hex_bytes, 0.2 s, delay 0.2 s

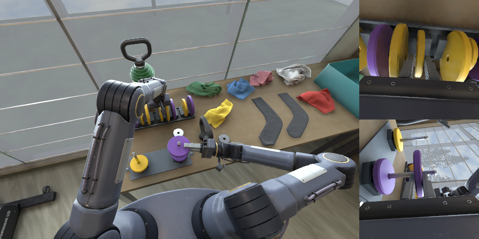R 32 639 319, -99 1 10, -1 -100 0, 14. L -112 662 564, -6 97 23, -97 0 -25, 22. Base. Camera 756, 0 80 60, 100 0 0

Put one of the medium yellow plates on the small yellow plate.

7FB75D800800800800FFF800800800800800800CD0800800800
